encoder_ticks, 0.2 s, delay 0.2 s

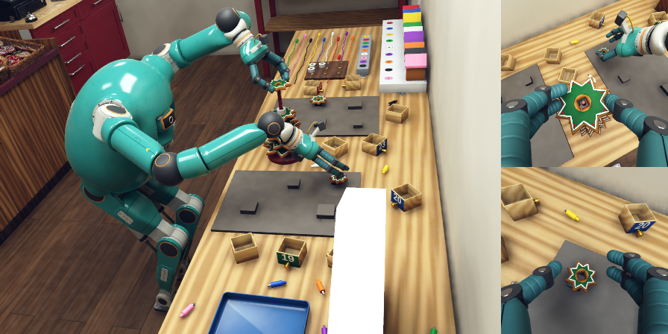R joints 95 61 -42 72 -114 59 -88, 787 -263 73, 70 20 -68, 41 -90 16, 55, tips 0 -37 145, 12 36 146, -12 36 147. L joints 137 33 -60 79 -108 89 -45, 602 -102 257, 60 -24 -76, -47 -87 -10, 48, tips 0 34 145, 12 -28 146, -12 -35 147. Torso joints 349. Base. Camera 920 -1399 866, -27 79 -56, 96 23 -14
3125,2744,1566,2870,754,2723,1043,55,0,-37,145,12,36,146,-12,36,147,3603,2423,1361,2950,819,3062,1540,48,0,34,145,12,-28,146,-12,-35,147,349,0,0,2048

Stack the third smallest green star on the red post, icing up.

3125,2744,1566,2870,754,2723,1043,56,0,-37,145,12,36,146,-12,36,147,3596,2426,1358,2961,814,3057,1548,34,0,31,145,12,-30,146,-12,-30,146,349,0,0,2048
